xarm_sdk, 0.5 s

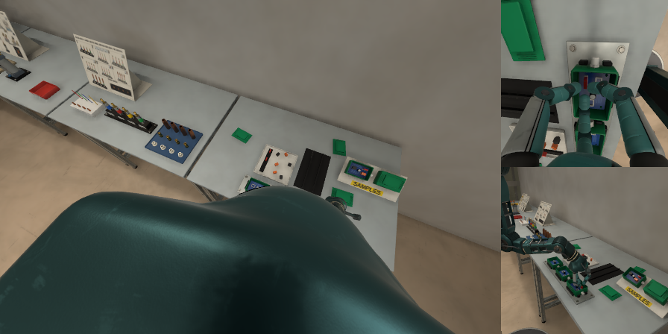R 371 -219 62, 12 -3 -99, -88 46 -12, 13, tips 0 -15 152, 13 7 152, -13 7 153. Base. Camera 85 26 859, 39 19 -90, 43 -90 0
arm.set_servo_cartesian([371.3, -218.6, 61.6, -173.1, 1.9, -117.7])
arm.set_gripper_position(75)
arm.move_thumb(0.0, -15.0, 152.4)
arm.move_index(12.7, 7.3, 152.3)
arm.move_middle(-12.8, 7.4, 152.7)
base.move(0.0, 0.0, 0.0)

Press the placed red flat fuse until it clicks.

arm.set_servo_cartesian([372.5, -227.1, 63.5, -179.5, 0.1, -117.6])
arm.set_gripper_position(0)
arm.move_thumb(0.0, -5.0, 152.5)
arm.move_index(6.0, 3.8, 152.3)
arm.move_middle(-3.4, 1.9, 152.8)
base.move(-0.1, 0.0, 0.0)
